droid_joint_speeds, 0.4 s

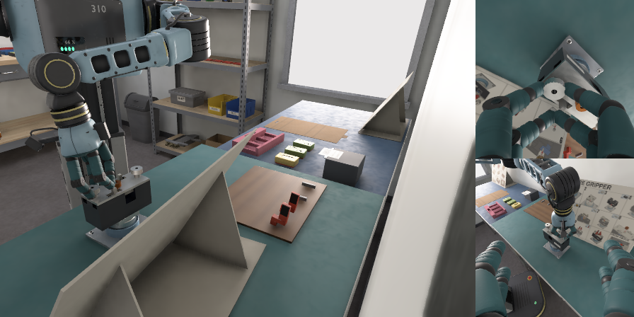R joints -32 50 59 127 -53 90 -137, 325 -302 352, 30 83 -48, 93 -37 -6, 112, tips 19 -66 131, 19 66 131, -19 66 131, -19 -66 131. L joints 84 -6 -97 73 -102 91 -125, 445 -74 139, 10 18 -98, -91 42 -2, 18, tips 18 16 131, 19 -18 131, -19 -5 126, -19 5 126. Torso joints 797. Base. Camera 1032 -160 460, -74 52 -42, 56 83 4

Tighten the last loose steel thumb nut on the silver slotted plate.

[0.00, 0.00, 0.00, 0.00, 0.00, 0.00, 0.00, 0.00, 0.000, 0.000, 0.000, 0.000, 0.000, 0.000, 0.000, 0.000, 0.000, 0.000, 0.000, 0.000, 0.04, 0.09, -0.04, 0.17, -0.08, -0.18, -0.80, 0.98, 0.000, 0.000, 0.000, 0.000, 0.000, 0.000, 0.000, 0.000, 0.000, 0.000, 0.000, 0.000, 0.000, 0.000, 0.000, 0.000]
